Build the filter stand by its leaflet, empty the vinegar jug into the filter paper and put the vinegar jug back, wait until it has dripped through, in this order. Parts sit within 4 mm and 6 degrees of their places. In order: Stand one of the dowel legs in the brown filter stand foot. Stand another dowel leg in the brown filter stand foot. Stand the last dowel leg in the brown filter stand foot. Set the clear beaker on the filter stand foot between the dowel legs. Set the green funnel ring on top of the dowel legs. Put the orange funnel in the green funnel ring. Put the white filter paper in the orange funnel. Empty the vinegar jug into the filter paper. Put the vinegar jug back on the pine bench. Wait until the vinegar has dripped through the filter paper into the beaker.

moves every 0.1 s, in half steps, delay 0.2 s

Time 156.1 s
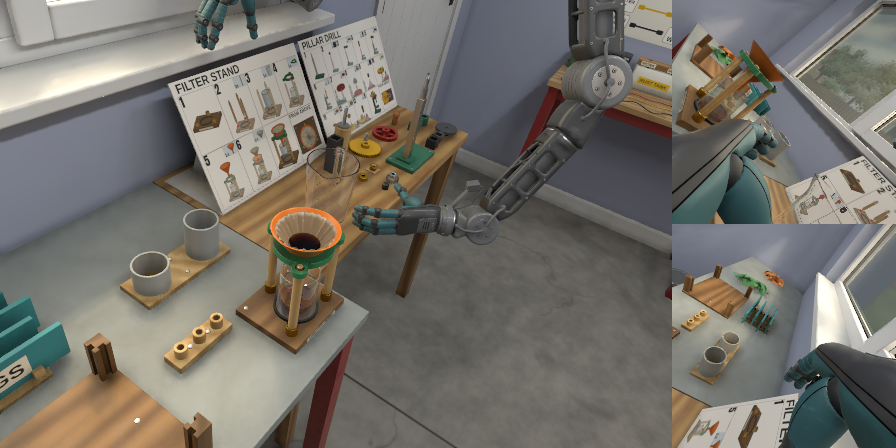C539 R456589501499600500435500424096t515488623i521606624m504606625r487607622e490582599 L541648458425505566566503575096t515526615i521381616m504380617r488379613e636577474

hold
hold
hold
hold
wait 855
done
